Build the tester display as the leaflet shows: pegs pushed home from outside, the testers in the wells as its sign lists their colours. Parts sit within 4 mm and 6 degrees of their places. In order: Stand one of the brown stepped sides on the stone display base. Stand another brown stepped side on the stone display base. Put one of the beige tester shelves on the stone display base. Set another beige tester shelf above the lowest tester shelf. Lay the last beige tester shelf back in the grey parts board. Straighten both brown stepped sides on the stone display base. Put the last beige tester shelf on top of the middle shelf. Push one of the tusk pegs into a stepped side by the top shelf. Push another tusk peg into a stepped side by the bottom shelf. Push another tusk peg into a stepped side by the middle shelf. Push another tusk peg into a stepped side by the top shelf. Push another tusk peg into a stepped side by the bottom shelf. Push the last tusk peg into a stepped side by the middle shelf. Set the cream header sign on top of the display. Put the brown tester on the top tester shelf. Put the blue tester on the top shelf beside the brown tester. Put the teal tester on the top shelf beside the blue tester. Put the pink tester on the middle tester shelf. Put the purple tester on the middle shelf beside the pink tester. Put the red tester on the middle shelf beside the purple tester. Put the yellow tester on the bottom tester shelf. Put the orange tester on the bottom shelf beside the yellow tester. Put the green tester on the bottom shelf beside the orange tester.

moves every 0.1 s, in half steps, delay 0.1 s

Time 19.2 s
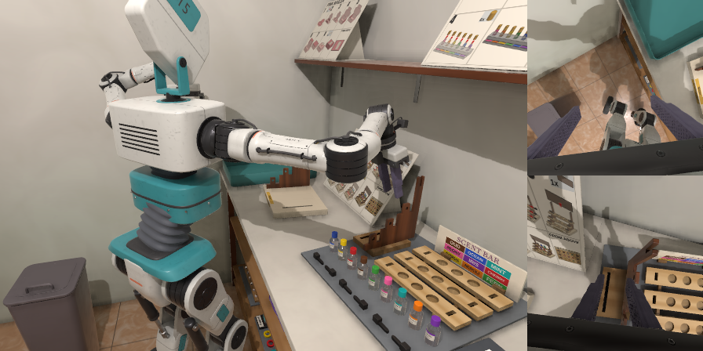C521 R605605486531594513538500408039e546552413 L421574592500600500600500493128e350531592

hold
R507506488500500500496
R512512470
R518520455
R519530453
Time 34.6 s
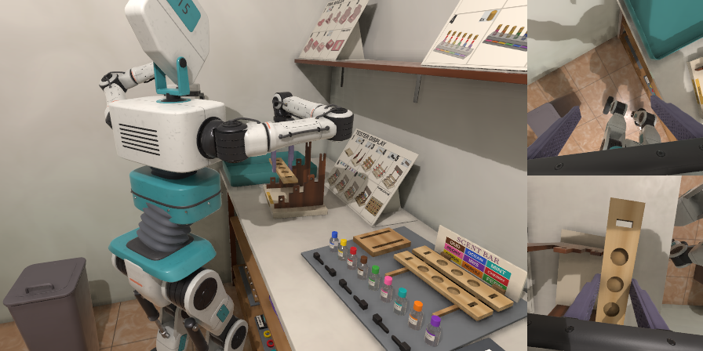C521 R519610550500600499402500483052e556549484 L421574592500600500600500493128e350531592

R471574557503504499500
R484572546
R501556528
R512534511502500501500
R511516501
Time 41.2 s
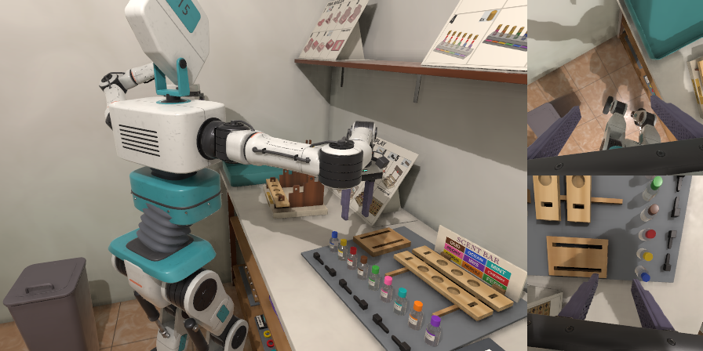C521 R575621474499600500405500470061e542554407 L421574592500600500600500493128e350532592

R573524421499496497500e486500483
R571524420498496499500e493500492
R573524421498496499500e498500499
R572524423499496497500e505502503
R572524423499496497500
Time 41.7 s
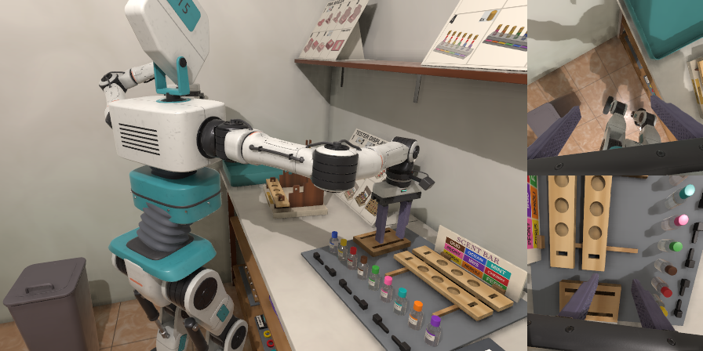C521 R595628452499600500406499466061e539554404 L421574592500600500600500493128e350531592

R573524421498496499500
R572524423500496500500
R562520436499496497500
R547514451499496497500
R528508474
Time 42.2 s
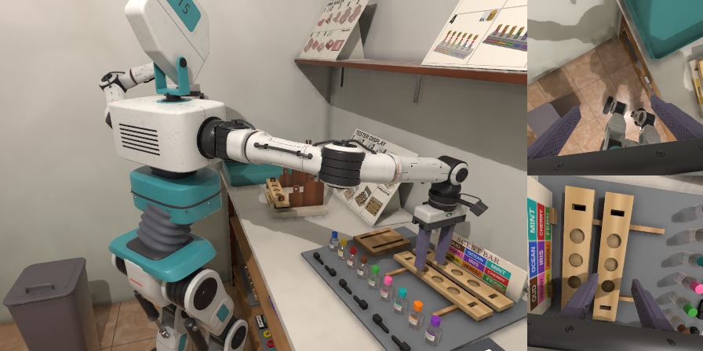C521 R613634432499600500407499463061e544554409 L421574592500600500600500493128e350531592

hold
R502500501
hold
R500502500
R499516502
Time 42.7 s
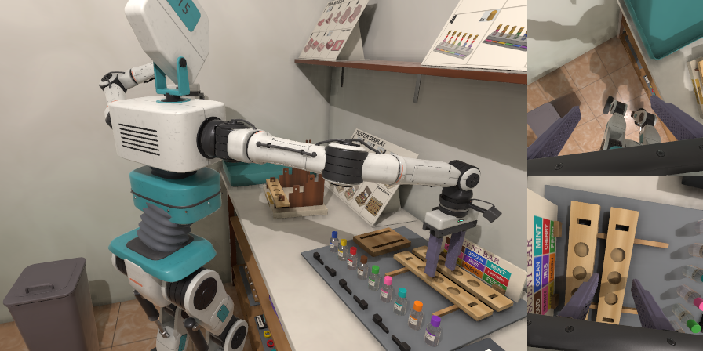C521 R618635427500600500408500461061e545554412 L421574592500600500600500493128e350531592

R496534503
R498542504
R499542502
R499528502
R500512500
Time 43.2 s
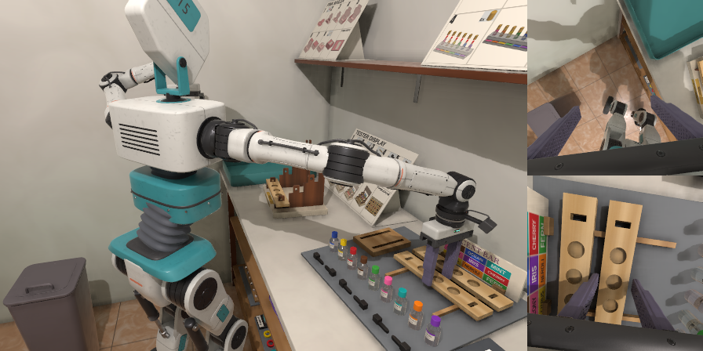C521 R617642428500600500408500461061e547555413 L421574592500600500600500493128e350531592

hold
hold
R502500501500500500460
R500500500500500500460
R500500500500500500460
R500500500
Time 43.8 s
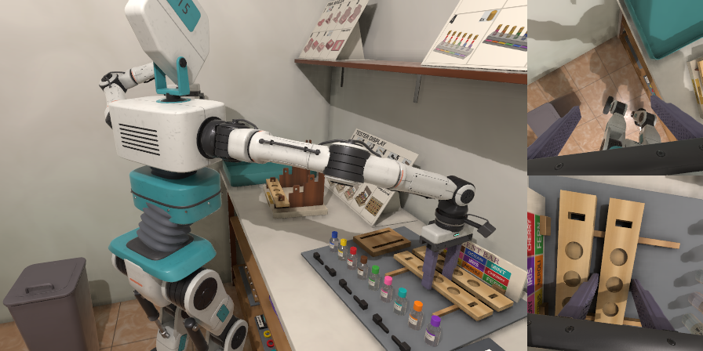C521 R617645428500600500408500462061e547555414 L421574592500600500600500493128e350531592

hold
R500500500500500500490
R500498500500500500490
R500486500500500500490
R499466502
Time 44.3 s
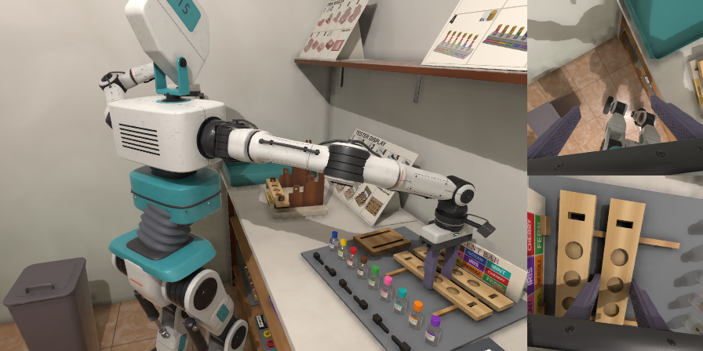C521 R617645428500600500408500462052e547555414 L421574592500600500600500493128e350531592

R490442515500502500500
R478422531
R466414545500504500500e480498471
R454418555e481500476
R440436561501504503500e480502478
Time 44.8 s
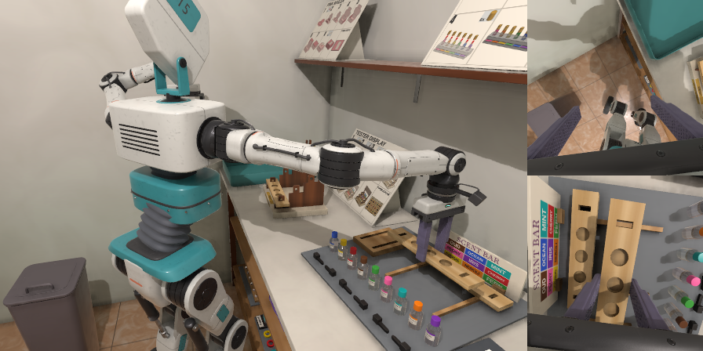C521 R612626436502600500407501464052e542554408 L421574592500600500600500493128e350531592

R426456565501504503500e482502479
R417472569501504503500
R414480569501504503500
R413484569501504503500
R410484569501504503500
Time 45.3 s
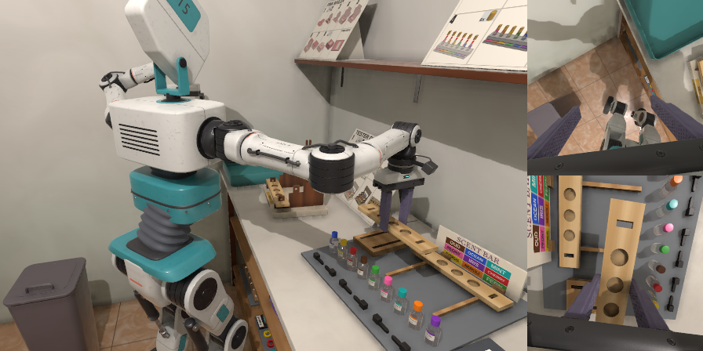C521 R591616453502600499406501467052e537554402 L421574592500600500600500493128e350531592

R410484569501504503500e504504500
R412484570503504504500e510506510
R412486570503504504500e516502516
R411486572e523500524
R412484573501504503500e534500534
